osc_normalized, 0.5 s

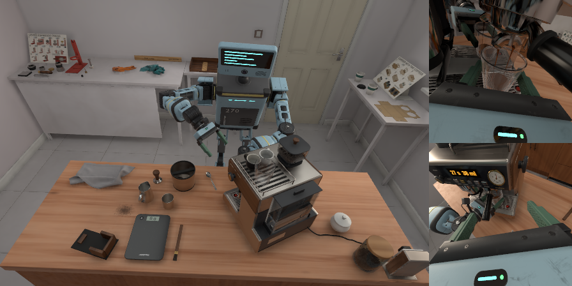R 660 -149 295, 52 65 -56, 78 -63 0, 110. L 749 17 124, 99 8 -14, 8 -100 0, 72. Base. Camera 1509 -165 1075, -75 0 -66, -3 100 3

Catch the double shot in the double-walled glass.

[0.000, 0.000, 0.000, 0.000, 0.000, 0.000, -1.00, 0.000, 0.000, 0.000, 0.000, 0.000, 0.000, -0.14, 0.000, 0.000, 0.000]
